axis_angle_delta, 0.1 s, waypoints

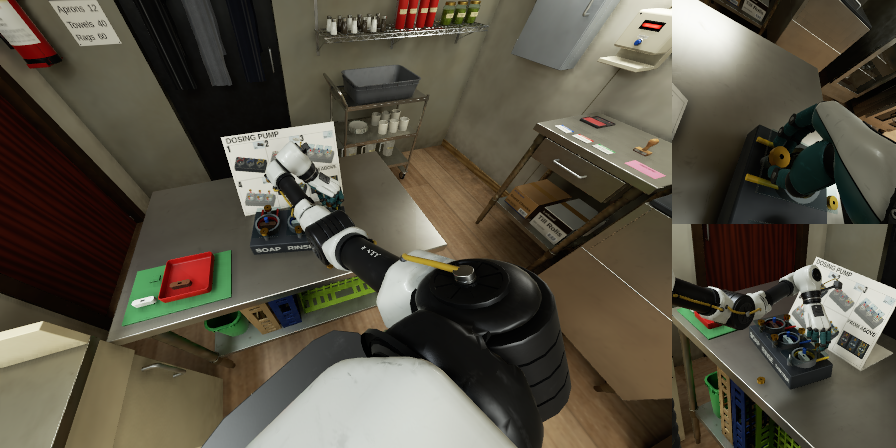R 514 -411 106, 0 0 -100, -70 -72 0, 22, tips 15 27 125, 24 64 125, 6 64 125, -10 42 56, -22 42 51. Base. Head -40 50. Camera 53 -54 682, 49 -41 -77, -64 -77 0

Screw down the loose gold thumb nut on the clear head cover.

position: 0.0 0.0 0.0; rotation: 0.00 -0.01 1.00 45.5; gripper: 3.3; thumb: 0.0 -0.5 -0.1; index: 0.0 0.6 0.0; middle: 0.0 0.6 0.0; ring: 0.0 -0.2 0.6; little: 0.0 -0.2 0.4
base: 0.0 0.0 0.0
head: 0.7 0.1
